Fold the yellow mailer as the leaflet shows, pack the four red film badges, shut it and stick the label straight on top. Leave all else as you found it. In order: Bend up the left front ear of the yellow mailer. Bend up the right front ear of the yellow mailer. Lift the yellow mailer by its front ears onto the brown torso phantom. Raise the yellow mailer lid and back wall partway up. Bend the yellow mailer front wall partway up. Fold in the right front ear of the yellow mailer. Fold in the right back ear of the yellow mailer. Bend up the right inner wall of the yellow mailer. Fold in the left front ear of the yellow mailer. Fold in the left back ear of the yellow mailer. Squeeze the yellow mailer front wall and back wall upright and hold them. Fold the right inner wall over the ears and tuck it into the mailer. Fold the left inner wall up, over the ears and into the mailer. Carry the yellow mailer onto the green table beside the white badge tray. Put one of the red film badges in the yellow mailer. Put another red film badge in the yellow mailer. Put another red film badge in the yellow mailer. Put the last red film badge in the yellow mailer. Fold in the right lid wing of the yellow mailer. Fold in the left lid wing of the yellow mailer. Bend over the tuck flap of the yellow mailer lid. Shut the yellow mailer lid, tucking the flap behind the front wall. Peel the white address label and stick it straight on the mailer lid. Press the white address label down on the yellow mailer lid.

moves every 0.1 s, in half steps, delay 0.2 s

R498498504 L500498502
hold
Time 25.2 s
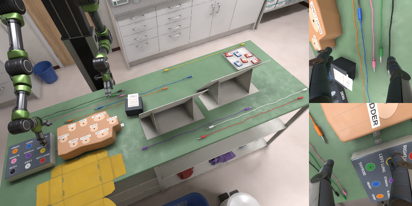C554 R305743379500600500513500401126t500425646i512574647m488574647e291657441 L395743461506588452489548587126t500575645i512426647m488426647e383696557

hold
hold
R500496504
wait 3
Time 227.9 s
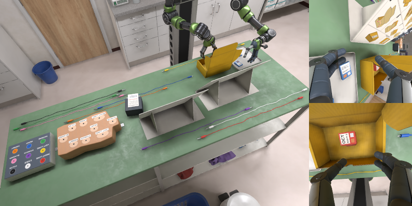C554 R583740537506599484407500463065t500458646i512541646m488541647e512692608 L656742525448562441431429487070t500544645i512458647m488457646e646679616

R500612500508500506500 L484498494
R498600500508502506500 L466498491
R498582500508502504500 L450498491
R498552500 L448496511
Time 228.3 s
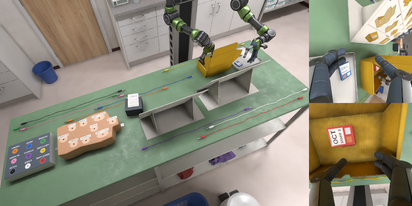C554 R583758537502599490407498463065t500458646i512541646m488541647e515692605 L655743525448562441431429487070t500544645i512458647m488457646e644680617

R496528500 L459494533
R494526502500500502500 L471498547
Rt500499501 L475500549
L475504547
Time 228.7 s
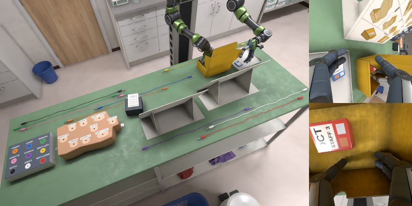C554 R584763537502600493407499464065t500459645i512541646m488541646e516692602 L648742527448562441430430487069t500544645i512458647m488457646e637684623

L473504543t500501500
R494526504t500498501m500499502 L479502531
hold
hold
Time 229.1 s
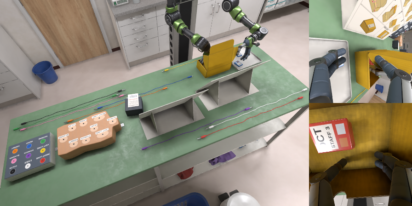C554 R584763537502600493407499464065t500459645i512541646m488542645e517692602 L644743535448562441430429487069t500543645i512458647m488457646e632688630

Rt500498502
Rm500498502
Rt500497502 Lt500502500
Rm500498502 L492502504
L482502515
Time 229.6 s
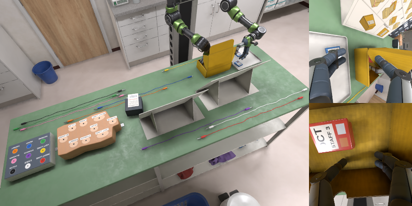C554 R584763537502600493407499464065t500459645i512541646m488542646e517692602 L643743536448562441431429487069t500544645i512458647m488457646e631688631

Rm500498502 L469502519500496494500
Rt500496501 L459496519498488484500
Rm500498502 L452490511495486478500
L450486499495488482500
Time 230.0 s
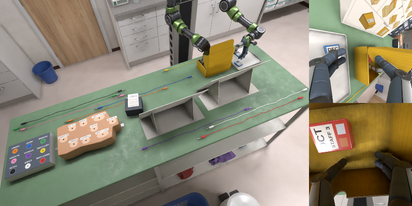C554 R584763537502600493407499464065t500459646i512541646m488542646e517692602 L640743538450563440430430486069t500544645i512458647m488457646e626690636

Rm500498502 L450486487497490482500
Rt500496501 L451484477497486478500
L453482473497472464500
L453480473494454446500t500503501
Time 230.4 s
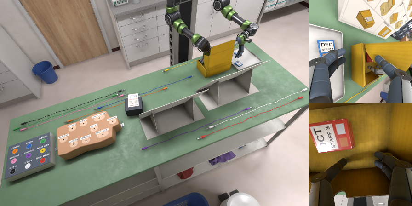C554 R584763536501600493407499464065t500458646i512541646m488541647e517692602 L633741538462567436424438481069t500543645i512458647m488457646e618692645

Rt500495501 L457478471492444438500
L463478465490446444500
L475482455491460460500
L484492446493476478500
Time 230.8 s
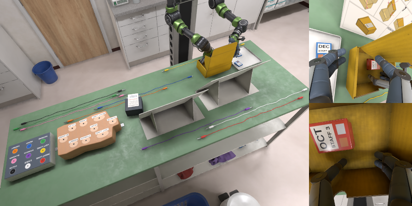C554 R584763536501600493407499464065t500458646i512541646m488541647e517692602 L626739533498571430416461463070t500544646i512458647m488457646e610692659

L493500452t500502499
L497502470
R496528504 L492502510
Rm500500501 L484500558
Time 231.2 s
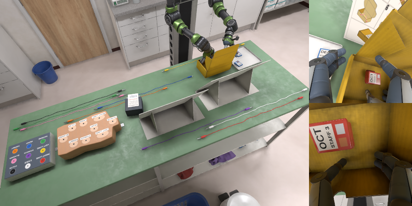C554 R584763536501600493407499464065t500458646i512541646m488540647e517692602 L624737526517568429417471452070t500544646i512458647m488457646e612692657

L483500595500502502500
L491500606500504504500
L517502596502514512500
Rt500496500 L548506575505528524500t500499500
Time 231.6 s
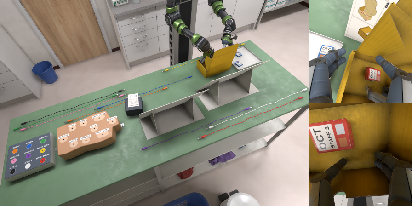C554 R584763536502600493407499464065t500458646i512541646m488540647e517692602 L621737536517568429417470452071t500545645i512458647m488457646e609691669

L570506556505538536500
Rm500501501 L561504536503534530500t500498500
Rm500501502 L539500519
hold
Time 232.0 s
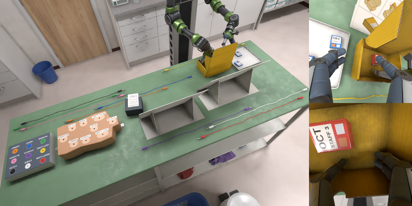C554 R583763536501600493407499464066t500458645i512541646m488540646e517692602 L626737548501570429416462462071t500545645i512458647m488457646e604690670

Rm500501502 L504502500502502502500
Rt500496501
hold
R496514504498500500500t500494501i500502500m500504502 Lt500492500i500507500m500508500
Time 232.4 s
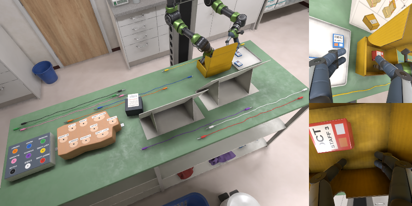C554 R584763536501600493407498464066t500458645i512541646m488540646e517692602 L631737550489570430416456469070t500544645i512458647m488457646e604691665

R496484506496498498500 Lt500488500i500512500m500512500
R494448506492498496500t500493501i500502500m500505502 L498494494500504494500t500488500i500512500m500512500
R494406506488498494500t500496501m500506501 L492482492499510480500t500488500i500512500m500512500
R492386506486500492500t500502500m500501499 L482468487501520462500t500488500i500512500m500512500
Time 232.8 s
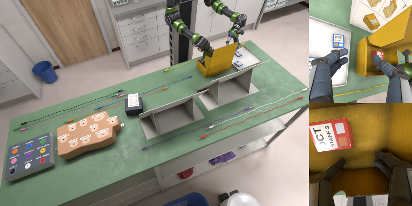C554 R583761537502600491407498463073t500453646i512542646m488543648e515692604 L631738550489571430415456469050t500534645i512467647m488467647e604691665

R492400508488500494500t500504499m500499498 L473456483500528446500t500497499i500503499m500503499
R492424506490500494500t500504499 L469448477500534436500t500488497i500510498m500509498
R494440504492500494500m500499499 L467446473500538430500t500499500i500501500m500501500
R486454496492500490500 L465444469502540424500t500489497i500509498m500508498
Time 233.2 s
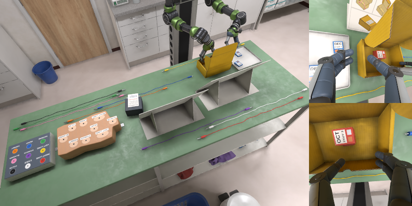C554 R582744537505599484407499463071t500455646i512542646m488543647e512692609 L628731547498572431404480482031t500524644i512476646m488476646e606691665

R470468491491498480500 L459440467502544416500t500502502i500500501m500500501
R452482485491498470500 L453434467501548410500t500496499i500504499m500504499
R442490484489498464500 L449432465501552406500t500504502i500498501m500499501
R437496480491498462500 L447434468501550406500m500499501
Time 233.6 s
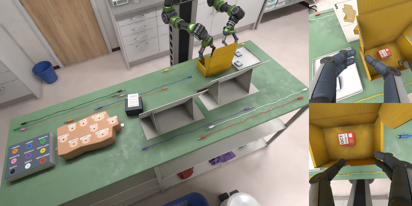C554 R579738536515597480408506462070t500456645i512542646m488543646e508692614 L622722541515570430404526506022t500519644i512481646m488480646e610692662

R435506478493498458500 L449436465501548412500
R435514472497496456500 L449442465502544416500
R435520472499496452500 L451444465502542420500
R439524464505498452500 L449444463502540424500
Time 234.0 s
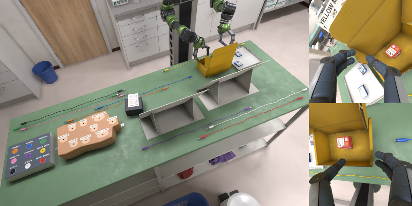C554 R569739532537590477412526460070t500456645i512542646m488543646e507692621 L614711535528559425435569530025t500522645i512480646m488479646e613692654

R445532450517498454500 L449442457502538430500
R454540441523498459500 L453444451502532444500
R466542447523500469500 L466454447503520466500
R481542465517500481500 L482466442506510484500
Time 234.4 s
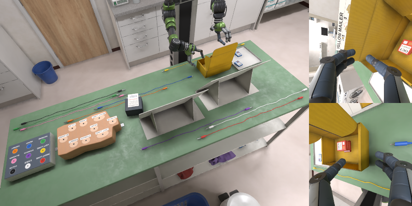C554 R561743526558579482422548461070t500456645i512542646m488543646e510692617 L606703529532549419471587541025t500522645i512480646m488479646e612692647

R492542484 L498476438508502498500
R500534496 L504482446508500504500
L507488466
R502508504
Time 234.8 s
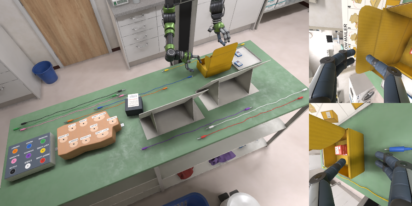C554 R558750520567574489428561466070t500456645i512542646m488543646e510692602 L603697517532549419483587546025t500522645i512480646m488479646e607690631

hold
hold
hold
R500500502
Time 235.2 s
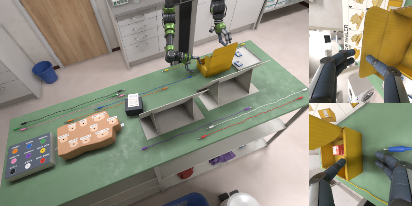C554 R558751520567574489428560466070t500456645i512542646m488543646e510692602 L604696515531550419482587547025t500522645i512480646m488479646e607689629

hold
hold
L502500504
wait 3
R502508502 L506504494
R504518502 L510508486502500502500
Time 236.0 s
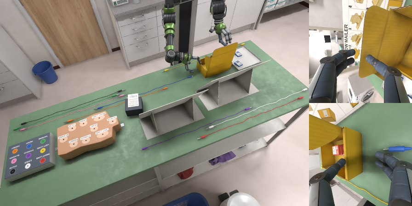C554 R558752520566574489428560466070t500456645i512542646m488543646e510692602 L604697516531550419482587547025t500522645i512480646m488479646e607689629

R506524502 L511514480
R506522502 L511522480
R504516502500502500500 L508534484
Rt500503500 L506542488
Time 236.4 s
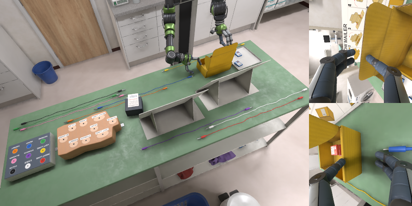C554 R558754520567573489428561466073t500453645i512542646m488543646e510692600 L606699513531551420481586547025t500522645i512480646m488479646e607689627

R504510504t500505501 L506546490494500498500
Rt500507501 L508546490488500496500
L508544488480500493500
Rt500508501 L508542488474500489500m500502500
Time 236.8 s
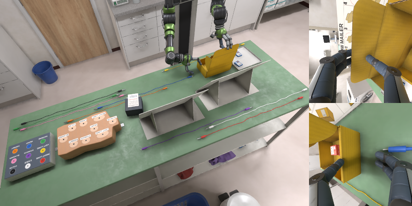C554 R558755520568573489429562467074t500452645i512542646m488543646e510692600 L606705510532549419482587545027t500521645i512478647m488477647e608689628

Rt500509501 L508538488466500487500t500501501m500504500
Rt500509501 L508538490462500485500t500501500i500503499m500504499
Rt500510501 L508540494460500483500t500496499i500508498m500508498
L506542496457500481500t500494498i500514497m500514496
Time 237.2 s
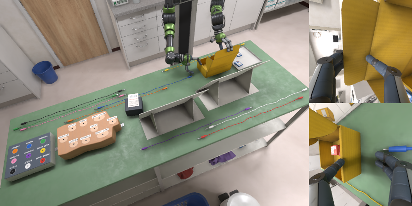C554 R558755520568572489429562467073t500453645i512542646m488543646e510692599 L607710507535532412488595529032t500520645i512472647m488471648e609691634

Rt500511500 L504544502453500481500t500489496i500518496m500518495
L502542506451500481500t500487495i500519495m500519495
Rt500512500 L500538508458500483500t500492497i500512497m500512497
L496536510468502487500t500499501m500505500
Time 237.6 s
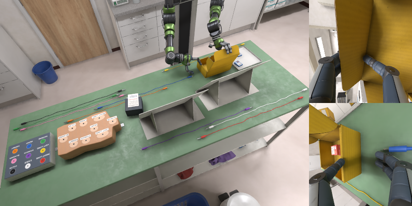C554 R558754520568572489429562467072t500453646i512542646m488543646e510692600 L608715507537505407498600504009t500509641i512483645m488483644e610692641

Rt500512500 L492542514480502493500t500504503i500501501m500501501
Rt500512500 L491546520488502496500t500506504i500501501m500501501
Rt500513500 L493540518t500508504i500502500m500502500
Lt500508503
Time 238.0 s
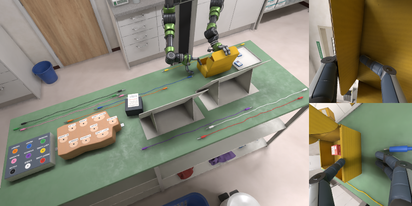C554 R559754520568572489429562467071t500454645i512542646m488543646e510692599 L607719508537488408504599489011t500507641i512478647m488478647e610692643

Lt500509503i500507498m500507498
Rt500513500
Li500508498m500508498
Lt500509504
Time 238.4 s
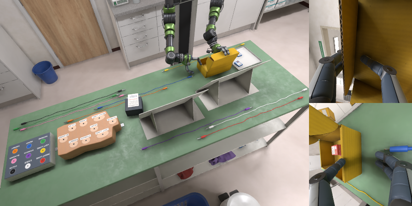C554 R559754520568572489429562467071t500455645i512542646m488543646e510692599 L607721510536487408504599487018t500508642i512474649m488473649e610692643

Rt500514500 L490506496508500502500t500513504i500505498m500505498
L472496485520502509500t500528506i500490500m500491500
L457486477530502515500t500540505i500475499m500475499
Rt500514500 L453480475537502521500t500542501i500473498m500472498
L459482481539502527500t500537498i500474497m500474497
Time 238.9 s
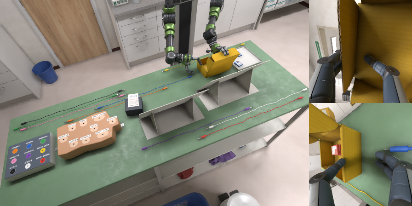C554 R559754520568572489429562467071t500455645i512542646m488543646e510692600 L604721508536496407500600496048t500528647i512463649m488463649e609692642

Rt500515500 L468486487539500531500t500529495i500485497m500482496
L474492493539498533500t500521495i500495499m500488497
L478496497539498533500t500513496i500501500m500497499
L480502499539496533500t500495502i500504501m500505502
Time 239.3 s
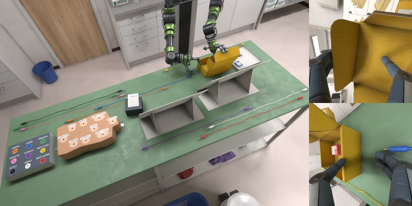C554 R558754520569572489429562467071t500455646i512542646m488543646e510692600 L598719506535522409484597517112t500567643i512440646m488436645e607691635

L480508501537494533500t500485504i500506501m500510502
Rt500516499 L478512511535492531500t500484504m500509502
L475514529531492527500
R502514502 L470514553527492525500t500501500i500497500m500501501
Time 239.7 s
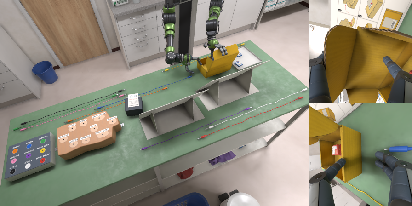C554 R559754520569572489429562467071t500455646i512542646m488543646e510692600 L594721506531546417466587536098t500558646i512445647m488441646e606689628

L462514575525492523500
L457514589525492523500
L455516597525490521500m500502500
Rt500516499 L457522597525492519500m500507501
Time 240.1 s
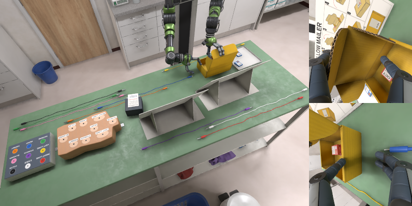C554 R559754520569572489429562467070t500455646i512542646m488543646e510692599 L588723517527562426453575546103t500559646i512442647m488436646e606690631

L461534593526494515500i500503500m500511502
L470536573522496511500m500515503
L483530544i500508501m500518504
Li500509502m500521504
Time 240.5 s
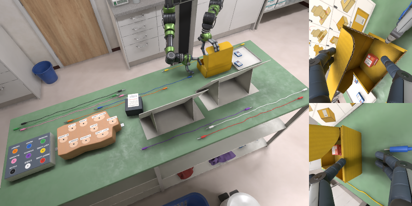C554 R559754520569572489429562467070t500456645i512542646m488543646e510692599 L581725532525572435445566552109t500559646i512436645m488430643e607691637

L500518502i500510502m500523504
Li500510502m500524504
Li500510502m500525504
Li500509502m500524504
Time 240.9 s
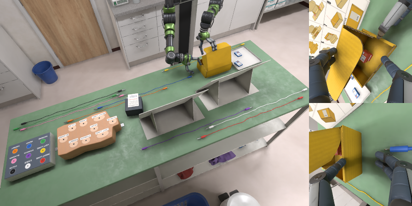C554 R559754520568572489429562467069t500456645i512542646m488543646e510692599 L580726535525573436444564552105t500559646i512440645m488435644e607691639

Li500507502m500524504
Lm500523503
hold
Li500502501
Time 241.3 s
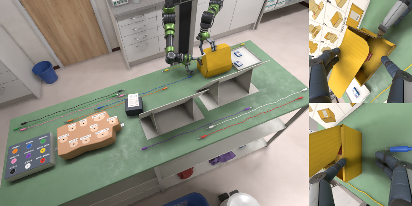C554 R559754520568572489429562467069t500457645i512542646m488543646e510692599 L580727535525573437444564552098t500559646i512446647m488442646e608691639

Li500500501
Lm500519503
Li500499500
Rt500514499 L496518500512504508500i500499500
L488528516522502515500i500498500
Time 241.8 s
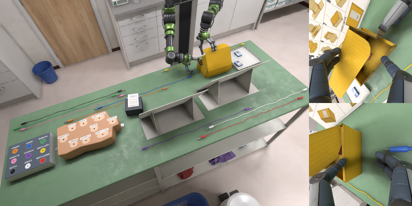C554 R559754520568572488429562467069t500457645i512542646m488543646e510692599 L580727535526573437443564552098t500559646i512445648m488443646e607691639

Rt500514500 L483546531525500517500i500498500m500519503
L483562539514498516500i500498499m500516502
Rt500513500 L493566536504494514500m500511501
L507550530496486512500m500503500
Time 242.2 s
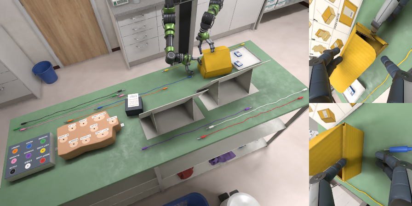C554 R559754520569572489429562467070t500456645i512542646m488543646e510692600 L578732540521580444439556557093t500559646i512443648m488454649e608692640

L521526519498478516500m500499500
L528508511507472522500i500499500m500496500
L532496501513470528500m500494500
L536494491515468528500m500493499
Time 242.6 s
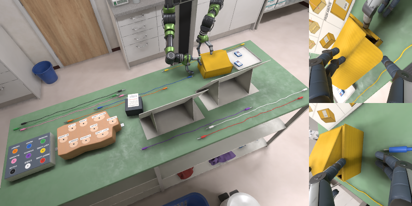C554 R558754520569572489429562467070t500456646i512542646m488543646e510692599 L580738544520582446429550550094t500559646i512443647m488454649e610692645

L538492483511468526500t500498500m500493499
L541492475509470522500m500495499
Rt500515499 L541490469505472518500t500492501m500498499
L539490465504476516500t500487503
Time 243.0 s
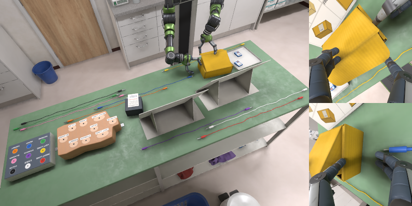C554 R558754520569572489429562467070t500455646i512542646m488543646e510692599 L584737542516588455415536540110t500568643i512442647m488440647e611692643

L537494465506476514500t500483504m500506501
L535498461508476516500t500479505m500510502
L531502465508478516500t500475505m500514504
Lt500472505m500518505
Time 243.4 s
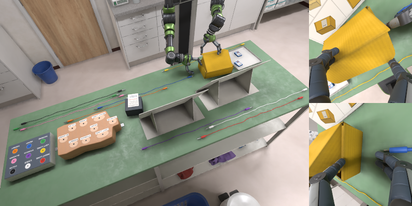C554 R559754519568572488428562468072t500454646i512542646m488543646e510692600 L588734538515590459411531534121t500574642i512442647m488430642e610691638

Rt500518498 Lt500469505m500524507
Rt500519498 L520514491t500466505m500528507
L512510494t500475502m500524505
Rt500519498
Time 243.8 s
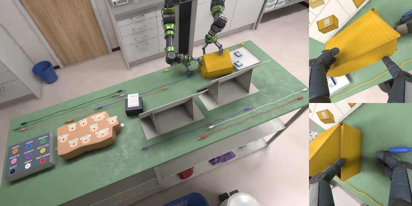C554 R559754519568572488428562468071t500454645i512542646m488543646e510692600 L591735535515591462409528530092t500551646i512442647m488443647e610691635

Lt500493500m500511501
L498500496498496502500t500497500m500509501
Rt500518499 Lt500500501m500508500
Lt500503500m500507500
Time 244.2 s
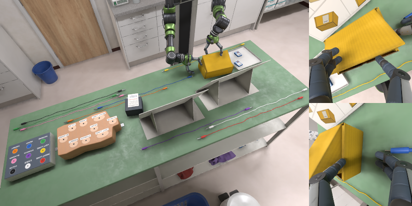C554 R559754519568572488429562468070t500456645i512542646m488543646e510692600 L592735535513592463407525528084t500545647i512442647m488447648e611691636

Lt500505500m500505500
Lt500506499m500503500
Lt500507499m500501500
Lt500507499m500499500
